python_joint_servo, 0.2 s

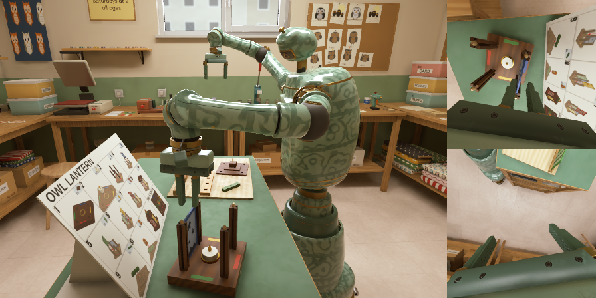R joints 153 45 -122 78 -105 132 -146, 504 -341 396, 1 2 -100, 82 57 2, 110. L joints 110 82 -92 70 -132 119 31, 434 637 171, 1 1 -100, 99 -12 0, 22. Torso joints 258. Base. Camera 289 1186 481, 11 -94 -31, -99 -11 0
right.servo_j([2.675, 0.791, -2.129, 1.364, -1.840, 2.296, -2.547])
right.gripper.move(0.110)
left.servo_j([1.917, 1.437, -1.601, 1.228, -2.302, 2.075, 0.541])
left.gripper.move(0.022)
torso.move(0.258)
base.move(0.000, 0.000, 0.000)

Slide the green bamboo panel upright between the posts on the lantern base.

left.servo_j([1.948, 1.424, -1.569, 1.384, -2.352, 2.181, 0.659])
